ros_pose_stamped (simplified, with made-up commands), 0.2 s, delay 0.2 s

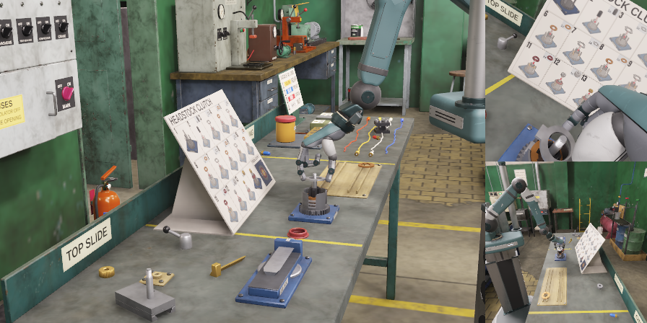R 109 499 97, -21 9 -97, 44 90 -1, 31, tips 15 14 124, 15 77 125, 7 44 68. Base. Camera -1414 890 543, 96 -13 -25, -14 -99 -2
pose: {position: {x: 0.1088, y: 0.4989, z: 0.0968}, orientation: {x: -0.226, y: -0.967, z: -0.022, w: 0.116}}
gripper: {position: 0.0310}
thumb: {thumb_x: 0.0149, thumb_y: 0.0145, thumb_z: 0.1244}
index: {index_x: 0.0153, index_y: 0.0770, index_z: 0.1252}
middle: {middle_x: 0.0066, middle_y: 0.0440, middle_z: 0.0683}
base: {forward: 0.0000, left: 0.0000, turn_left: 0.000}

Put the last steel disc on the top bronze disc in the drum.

pose: {position: {x: 0.1077, y: 0.4992, z: 0.0867}, orientation: {x: -0.227, y: -0.967, z: -0.023, w: 0.117}}
gripper: {position: 0.0159}
thumb: {thumb_x: 0.0150, thumb_y: 0.0178, thumb_z: 0.1241}
index: {index_x: 0.0150, index_y: 0.0732, index_z: 0.1245}
middle: {middle_x: 0.0066, middle_y: 0.0440, middle_z: 0.0687}
base: {forward: -0.0001, left: 0.0000, turn_left: 0.000}
